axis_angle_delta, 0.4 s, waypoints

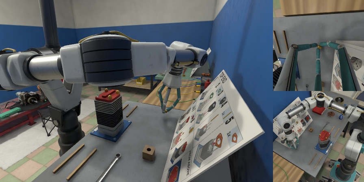R 498 170 48, -17 11 -98, 83 -52 -20, 12, tips 0 -11 198, 12 5 199, -12 5 199. Camera 612 -451 392, -37 86 -36, 92 39 -2

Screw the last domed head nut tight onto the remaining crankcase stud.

position: -3.3 -0.6 0.5; rotation: 0.23 0.20 -0.95 31.8; gripper: 0.0; thumb: 0.0 0.0 0.0; index: -0.4 -0.1 -0.1; middle: 0.4 -0.1 -0.1
